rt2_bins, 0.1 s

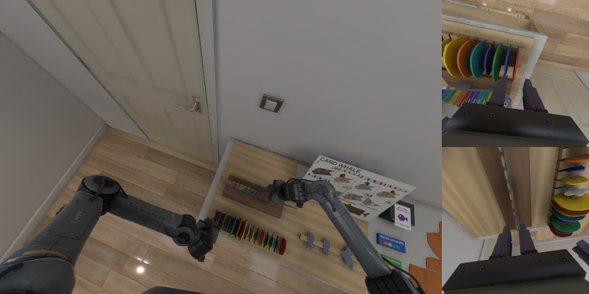R 369 -187 201, 9 34 -94, -97 24 0, 20. L 204 51 169, 33 -8 -94, 24 97 0, 34. Base. Camera 218 8 1041, 39 5 -92, 13 -99 0

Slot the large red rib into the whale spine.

0 126 112 132 135 127 128 93 129 127 125 128 128 128 227 128 128 128
